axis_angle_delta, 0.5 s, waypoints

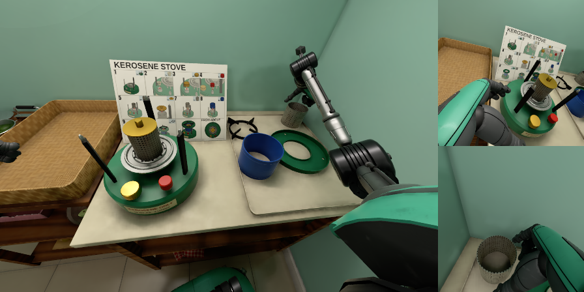R 577 -630 145, 41 -18 -89, -42 -91 -1, 64, tips 15 -7 125, 15 100 126, 6 44 74, -10 40 66, -21 39 59. L 400 219 241, -15 -79 -59, -99 11 10, 96, tips 15 12 123, 21 -106 124, 4 -106 125, -13 -107 122, -28 -104 102. Base. Head -23 35. Camera 164 -35 438, 63 -33 -70, -39 -92 8

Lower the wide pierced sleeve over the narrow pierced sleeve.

right position: 0.2 -2.9 -1.2; rotation: -0.08 0.12 -0.99 3.7; gripper: 6.4; thumb: 0.0 0.0 0.0; index: 0.0 0.1 0.0; middle: 0.0 -0.1 -0.1; ring: 0.0 0.0 0.0; little: 0.0 0.0 0.0
left position: -0.1 0.0 0.0
base: 0.0 0.0 0.0
